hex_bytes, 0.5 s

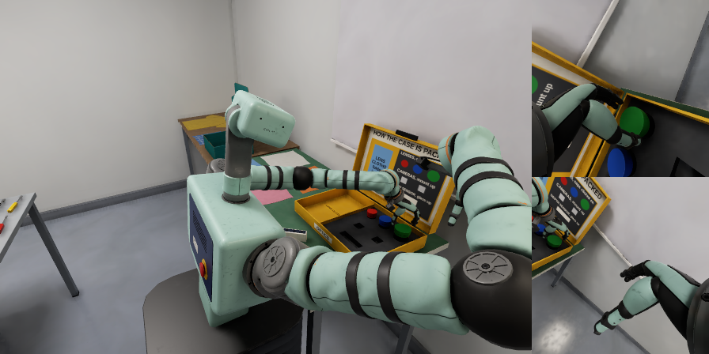R 426 375 503, 0 100 0, 90 0 43, 81, tips 13 -10 103, 18 89 104, 3 90 105. L 482 644 832, 0 100 6, -100 0 0, 62, tips 13 -2 105, 18 -76 106, 3 -77 105. Base. Camera 1556, -2 46 89, 100 4 0

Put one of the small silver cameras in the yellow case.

8008008008008008000008008008008008008008008008009C4BAD6FE81B82193A6598017CE8047FF8068028017E8801800800800
